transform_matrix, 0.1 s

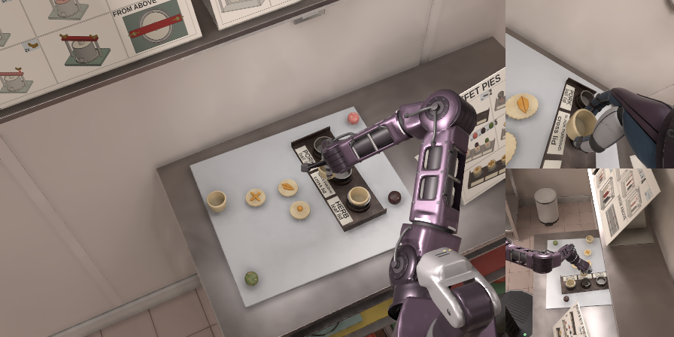R 254 -553 109, 1 0 -100, 14 -99 0, 45, tips 13 11 105, 20 69 105, 6 69 105, -9 35 51, -18 34 46. Base. Camera 239 305 1374, 14 -55 -83, -99 -12 -9
matrix: 0.990 0.141 0.005 0.254 0.141 -0.990 0.001 -0.553 0.005 -0.001 -1.000 0.109; gripper: 0.045; thumb: 0.013 0.011 0.105; index: 0.020 0.069 0.105; middle: 0.006 0.069 0.105; ring: -0.009 0.035 0.051; little: -0.018 0.034 0.046
base: 0.000 0.000 0.000

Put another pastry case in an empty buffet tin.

matrix: 1.000 0.028 -0.002 0.226 0.028 -1.000 -0.001 -0.577 -0.002 0.001 -1.000 0.104; gripper: 0.030; thumb: 0.013 0.015 0.105; index: 0.020 0.067 0.105; middle: 0.006 0.067 0.104
